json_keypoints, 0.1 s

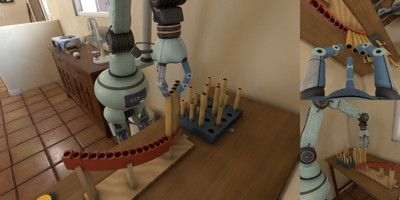R 456 -110 281, 2 0 -100, -34 94 0, 37, tips 0 -27 146, 23 13 146, -23 13 146. Base. Camera 780 -421 520, -69 50 -52, 62 79 -7
{"arm": {"points": [454.1, -111.0, 400.9, 465.6, -137.4, 280.9, 446.2, -83.5, 280.9], "thumb": [0.0, -26.7, 145.8], "index": [23.0, 13.1, 146.1], "middle": [-23.2, 13.4, 146.4]}, "base": [0.0, 0.0, 0.000]}

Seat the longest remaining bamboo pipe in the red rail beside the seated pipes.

{"arm": {"points": [455.3, -76.6, 413.9, 466.6, -102.3, 293.7, 445.8, -48.6, 294.1], "thumb": [0.0, -26.5, 146.8], "index": [22.9, 13.3, 146.1], "middle": [-23.3, 13.4, 146.7]}}
